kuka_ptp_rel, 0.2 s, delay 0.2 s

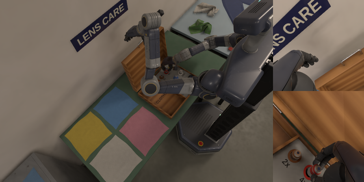R joints 11 46 -77 99 14 -87 58, 444 58 73, 0 0 -100, 96 26 0, 17, tips 15 31 124, 24 63 125, 6 61 124, -10 43 56, -22 41 51. L joints 38 103 -36 78 66 -116 29, 519 245 486, 0 0 -100, -100 0 0, 96, tips 15 12 123, 21 -106 124, 4 -106 125, -13 -107 122, -28 -104 102. Torso joints 577. Base. Camera -4 732 1224, 39 -29 -87, -74 -66 -11

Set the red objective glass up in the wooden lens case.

R: PTP_REL {A1 0.59, A2 -0.33, A3 0.24, A4 -0.26, A5 0.63, A6 0.78, A7 -0.52}
R: GRIP(1.7)
